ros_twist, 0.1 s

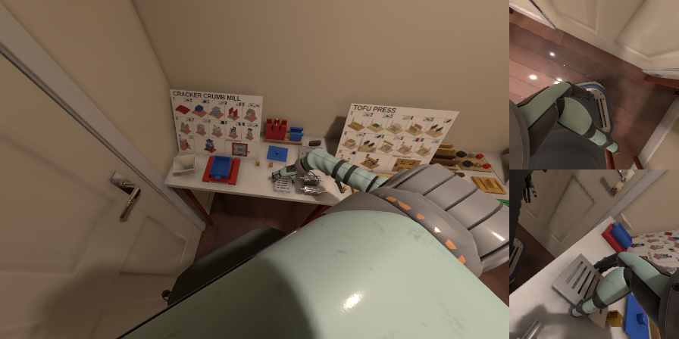R 320 -333 874, 2 2 -100, 59 81 2, 74, tips 13 -4 105, 18 83 106, 3 83 105. L 160 204 618, 53 -68 -51, 27 -43 86, 81, tips 13 10 103, 18 -89 104, 3 -90 105. Base. Head -29 57. Camera 52 -35 1562, 47 -26 -84, -48 -88 0

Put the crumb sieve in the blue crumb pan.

right_twist: {linear: {x: 0.053, y: 0.076, z: 0.070}, angular: {x: 0.00, y: 0.00, z: 0.00}}
right_gripper: {position: 0.059}
right_thumb: {thumb_x: 0.000, thumb_y: 0.000, thumb_z: 0.000}
right_index: {index_x: 0.000, index_y: 0.000, index_z: 0.000}
right_middle: {middle_x: 0.000, middle_y: 0.000, middle_z: 0.000}
left_twist: {linear: {x: 0.000, y: 0.000, z: 0.000}, angular: {x: 0.00, y: 0.00, z: 0.00}}
left_gripper: {position: 0.081}
left_thumb: {thumb_x: 0.000, thumb_y: 0.000, thumb_z: 0.000}
left_index: {index_x: 0.000, index_y: 0.000, index_z: 0.000}
left_middle: {middle_x: 0.000, middle_y: 0.000, middle_z: 0.000}
cmd_vel: {linear: {x: 0.000, y: 0.000}, angular: {z: 0.00}}
head: {pan: 0.00, tilt: 0.00}
